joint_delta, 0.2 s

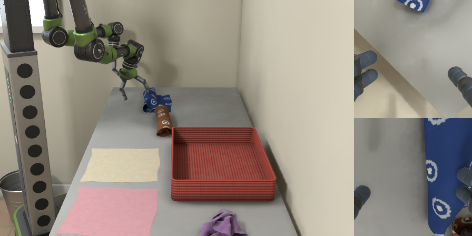R joints -35 7 79 19 -97 59, 428 17 861, 28 -12 -95, 87 -38 31, 100, tips 0 -59 145, 12 58 147, -12 58 147. L joints 12 -5 101 11 -110 -14, 469 236 925, 47 -24 -85, -88 -7 -47, 82, tips 0 50 146, 12 -49 147, -12 -49 147. Torso joints 786. Base. Camera -360 -2001 1587, 42 83 -37, 89 -45 0

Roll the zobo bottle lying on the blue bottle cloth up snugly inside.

R493501469501531497499t500500500i500499500m500500500 L500501499500500500501t500500500i500500500m500500500 B500500500
